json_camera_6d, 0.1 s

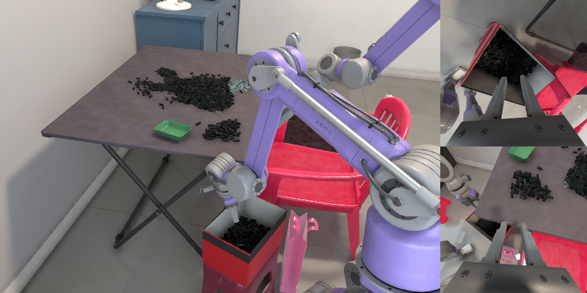R 188 -82 1250, -62 65 43, 4 -52 85, 30. L 46 218 1236, 17 65 74, -20 -71 68, 30. Camera 1328, 3 -85 -53
{"right": {"position": [0.188, -0.082, 1.250], "rotation": [-0.780, -0.549, -0.300, 0.038, -0.521, 0.853], "gripper": 0.030}, "left": {"position": [0.046, 0.218, 1.236], "rotation": [-0.965, 0.262, -0.005, -0.196, -0.710, 0.677], "gripper": 0.030}}

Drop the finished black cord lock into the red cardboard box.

{"right": {"position": [0.188, -0.082, 1.250], "rotation": [-0.780, -0.549, -0.300, 0.038, -0.521, 0.853], "gripper": 0.030}, "left": {"position": [0.045, 0.211, 1.231], "rotation": [-0.965, 0.262, -0.005, -0.197, -0.710, 0.676], "gripper": 0.030}}
